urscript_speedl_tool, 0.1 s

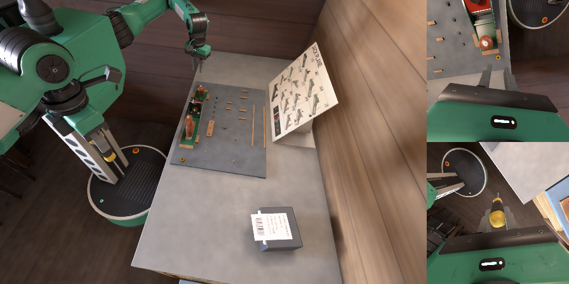R -248 380 270, 0 100 1, 78 1 -62, 28. L -51 580 872, -1 100 -1, -88 0 47, 29. Base. Camera 716, 3 81 59, 100 -4 0

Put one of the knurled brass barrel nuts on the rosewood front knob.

speedl(in_tool([0.000, 0.000, 0.000, 0.00, 0.00, 0.00]), a=5) # right
rq_move(255) # right
speedl(in_tool([-0.018, 0.006, 0.209, 0.00, -0.04, -0.81]), a=5) # left
rq_move(189) # left
set_base([0.000, 0.000, 0.00])
